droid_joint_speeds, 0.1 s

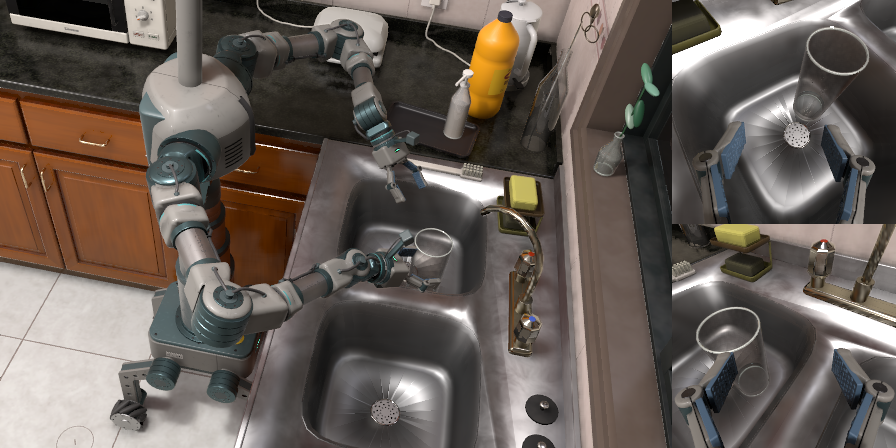R joints 98 62 -111 117 23 -19 -113, 578 -172 82, 73 55 -40, 60 -80 1, 90. L joints 81 50 -86 125 -136 52 54, 523 81 63, 62 -46 -64, -56 -83 4, 74. Torso joints 347. Base. Camera 468 -1264 1325, -6 68 -73, 98 18 8

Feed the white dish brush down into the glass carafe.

[-0.06, 0.06, -0.04, 0.22, -0.11, 0.05, -0.08, 0.01, 0.11, 0.29, 0.11, 0.24, 0.35, 0.62, 0.28, 0.31, 0.000, 0.000, 0.000, 0.00]
